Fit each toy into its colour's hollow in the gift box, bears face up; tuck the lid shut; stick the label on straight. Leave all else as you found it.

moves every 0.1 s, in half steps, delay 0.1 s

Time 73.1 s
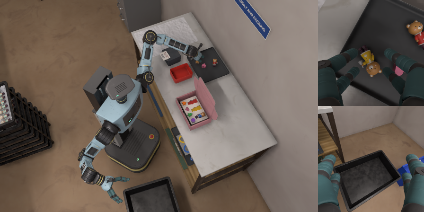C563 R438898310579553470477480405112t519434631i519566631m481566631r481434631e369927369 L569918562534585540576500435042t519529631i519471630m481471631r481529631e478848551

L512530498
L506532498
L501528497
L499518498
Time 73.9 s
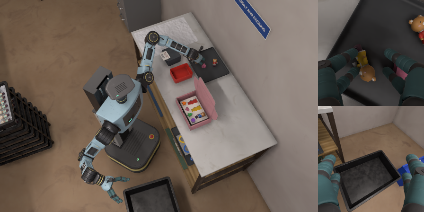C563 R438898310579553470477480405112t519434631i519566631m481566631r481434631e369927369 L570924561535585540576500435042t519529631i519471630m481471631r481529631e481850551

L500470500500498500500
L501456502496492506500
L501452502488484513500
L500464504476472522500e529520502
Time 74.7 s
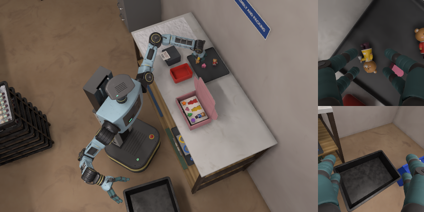C563 R438898310579553470477480405112t519434631i519566631m481566631r481434631e369927369 L570917563509597523590502457042t519529631i519471630m481471631r481529631e489855551

L496514508459460522500
L498512505467468514500
L498508505476476509500
L499504503485486506500
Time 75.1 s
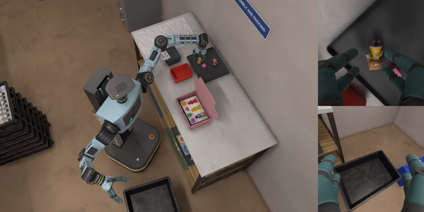C563 R438898310579553470477480405112t519434631i519566631m481566631r481434631e369927369 L569919563496600502597505476042t519529631i519471630m481471631r481529631e496862550

L498500501
hold
hold
hold
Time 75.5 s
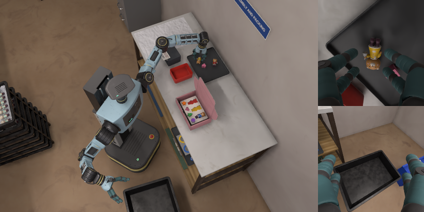C563 R438898310579553470477480405112t519434631i519566631m481566631r481434631e369927369 L569919564494600499597505478042t519529631i519471630m481471631r481529631e498863549

hold
hold
hold
hold
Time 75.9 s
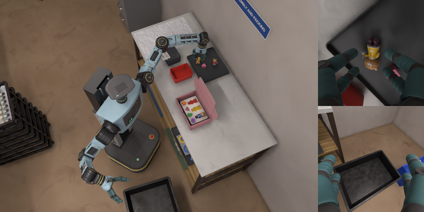C563 R438898310579553470477480405112t519434631i519566631m481566631r481434631e369927369 L569919564494600499597505478042t519529631i519471630m481471631r481529631e498863549

L499512498500502500500
L499526498500506500500
L501536497500508500500
L501536497500508500500
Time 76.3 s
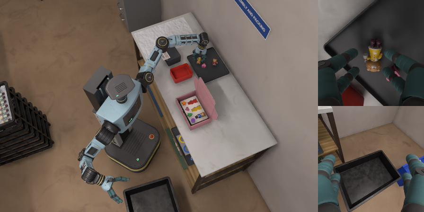C563 R438898310579553470477480405112t519434631i519566631m481566631r481434631e369927369 L570923563494600499597505476042t519529631i519471630m481471631r481529631e498863549

L501526497
hold
L497504499501502497500
hold
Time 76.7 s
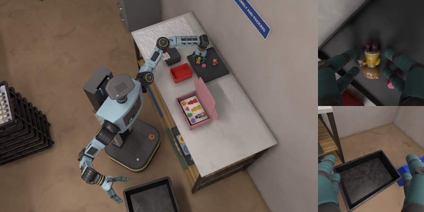C563 R438898310579553470477480405112t519434631i519566631m481566631r481434631e369927369 L570926563494600499596505473042t519529631i519471630m481471631r481529631e498864549

L498498501
L500496500500500500500
hold
L499498498
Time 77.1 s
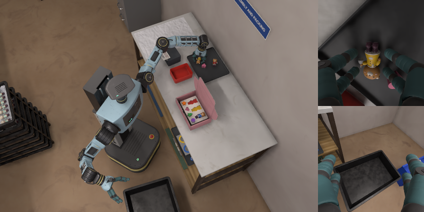C563 R438898310579553470477480405112t519434631i519566631m481566631r481434631e369927369 L570926563495600499596505473042t519529631i519471630m481471631r481529631e498864549

hold
hold
Lt500495500i500505500m500506500r500494500
Lt500489500i500511500m500512500r500488500
Lt500489500r500488500
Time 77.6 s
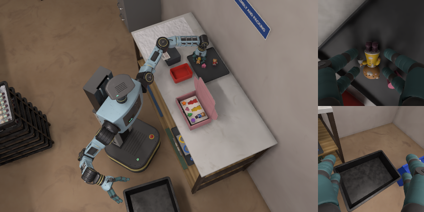C563 R438898310579553470477480405112t519434631i519566631m481566631r481434631e369927369 L570926563495600499596505473034t519525631i519475630m481475631r481525631e498864549

Lt500499500i500502500m500503499r500498499
Lt500498499i500506498m500509497r500492497
Lt500493497i500513495m500517493r500484494
L497496499t500488496i500518493m500521492r500479492
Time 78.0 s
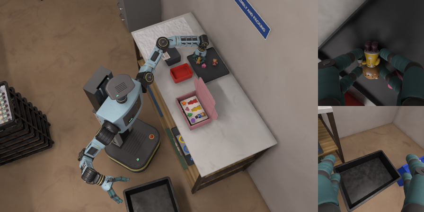C563 R438898310579553470477480405112t519434631i519566631m481566631r481434631e369927369 L570926563495600499596505473021t519520630i519482629m481479631r481522631e498864549

L497482499t500490496i500514494
L497464497i500512495
L491436486500496500500
L480416469500490500500m500521492
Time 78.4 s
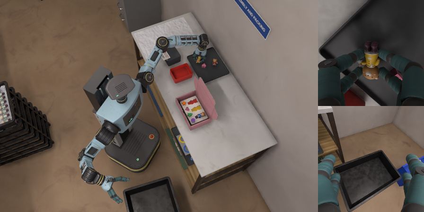C563 R438898310579553470477480405112t519434631i519566631m481566631r481434631e369927369 L569922563495600499596505474019t519518629i519484629m481479631r481521630e497862549

L462416444500476500500
L446430418501462502500e445462512
L433454399499450503500e436460511
L427472389499440503500
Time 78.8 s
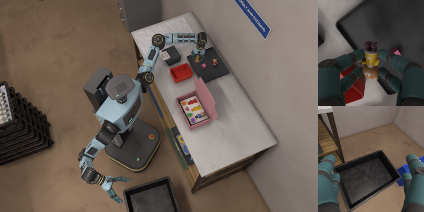C563 R438898310579553470477480405112t519434631i519566631m481566631r481434631e369927369 L562909551495600499599505491019t519518629i519484629m481479631r481521630e489856551

L423484385497434503500
L423488384497428503500
L425488383495422504500
L425488383495418504500
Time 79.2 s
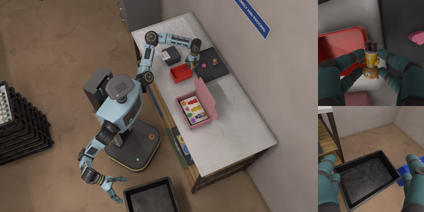C563 R438898310579553470477480405112t519434631i519566631m481566631r481434631e369927369 L550907533495600497595505530018t519518629i519484629m481479631r481521630e478849551

L428488381495416504500e461474493
L432490380495416504500
L443490376495416504500
L453492374493414505500
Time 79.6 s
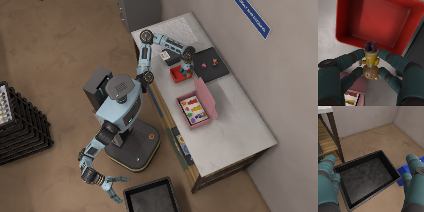C563 R438898310579553470477480405112t519434631i519566631m481566631r481434631e369927369 L539905513497600494571507570018t519518629i519484629m481479631r481521630e472844550

L471492370493414505500t500493498i500512496
L487494366492414503500
L508494365494416502500
L527496366494420500500
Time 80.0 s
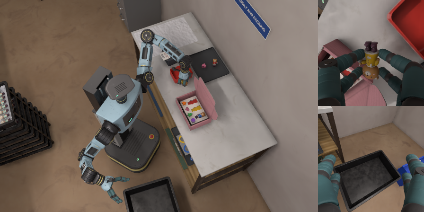C563 R438898310579553470477480405112t519434631i519566631m481566631r481434631e369927369 L536904492499600491530509595019t519518629i519484629m481479631r481521630e479840547

L549498373494424500500
L564500378493426498500
L572500384493432498500
L575504387493438498500
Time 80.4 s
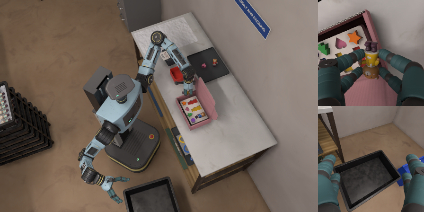C563 R438898310579553470477480405112t519434631i519566631m481566631r481434631e369927369 L545903472504599491488510599019t519518629i519484629m481479631r481521630e498836537

L568510396493450498500
L558518410493462498500
L542528435495474498500
L528534460
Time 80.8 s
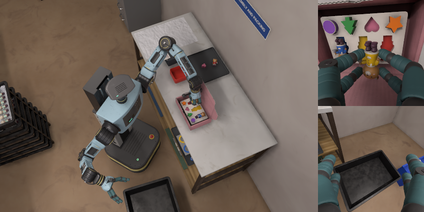C563 R438898309579553470477480405112t519434631i519566631m481566631r481434631e369927369 L555906456506599490464511593019t519518629i519484629m481479631r481521630e509829521

L514526480
L506514493
Lt500494498i500508497m500518493r500484494
Lt500497500i500505499m500515495r500487496
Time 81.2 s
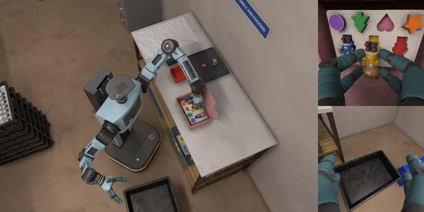C563 R438898309579553470477480405112t519434631i519566631m481566631r481434631e369927369 L557909453507599490462512592019t519518629i519484629m481479631r481521630e511829518

hold
Lt500496499i500506498
L500506500496500500500
L501516502493500498500
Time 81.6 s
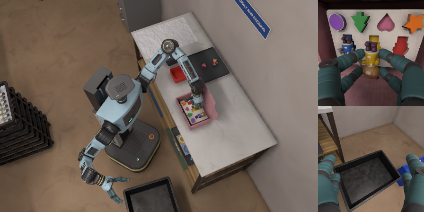C563 R438898309579553470477480405112t519434631i519566631m481566631r481434631e369927369 L557910453507599489462513591019t519519630i519483629m481479631r481521630e511829518

L501530504491500499500
L502542506490500497500
L500544504
L499536503495500498500
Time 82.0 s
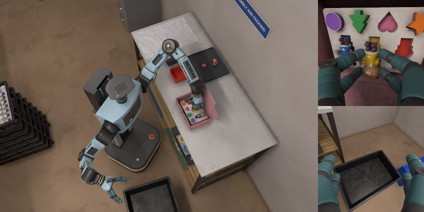C563 R438898309579553470477480405112t519434631i519566631m481566631r481434631e369927369 L558916454508598484462518591019t519519630i519484629m481479631r481521630e512832520

L499524503
hold
hold
hold
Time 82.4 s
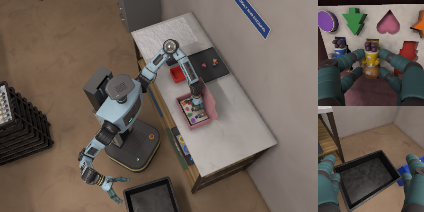C563 R438898309579553470477480405112t519434631i519566631m481566631r481434631e369927369 L558919454509598483462519591020t519519630i519483629m481479631r481521630e513833520

L498498501
hold
Lt500497499i500504498m500513495r500488496
L498500501t500498499i500502499m500511496r500490497
L498502501t500499500i500501500m500509497r500492498
Lt500501500i500500501m500508497r500493498
Li500499500m500508498r500494498
Lt500502501i500498501m500506499r500496499
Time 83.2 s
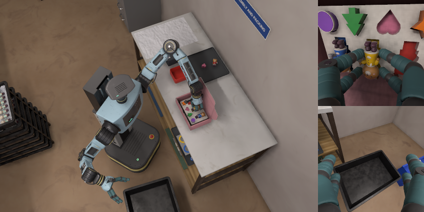C563 R438898309579553470477480405112t519434631i519566631m481566631r481434631e369927369 L557919454509598483462519591022t519520630i519482630m481478630r481521630e513833520

Li500498500m500506498
Lt499500500i500500499m500506499
Lt500499500r500495499
Lt500501500i500501500m500505499r500496499
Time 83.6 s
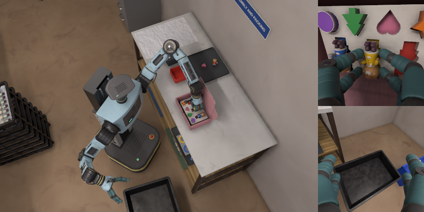C563 R438898309579553470477480405112t519434631i519566631m481566631r481434631e369927369 L557919454509598483462519591023t518520630i519481629m481478631r481521630e513833520

L498498501t500504500i500496501m500500499r500501500
Lt500508501i500491502m500495500r500506501
Lt500509501i500490501m500493500r500507500
L499498503t500508501i500492501r500508501
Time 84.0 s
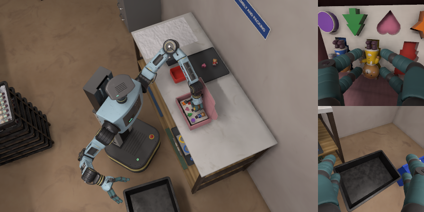C563 R438898309579553470477480405112t519434631i519566631m481566631r481434631e369927369 L557919454509598483462519591034t518525630i519475631m481474631r481525631e513833520

L499498503t500507501
Lt500506501r500502500
Lr500501500
hold
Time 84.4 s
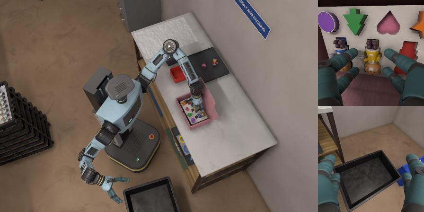C563 R438898309579553470477480405112t519434631i519566631m481566631r481434631e369927369 L557918454509598483462519591042t519529631i519471631m481471631r481529631e513832520

hold
hold
L499484503
L496464506
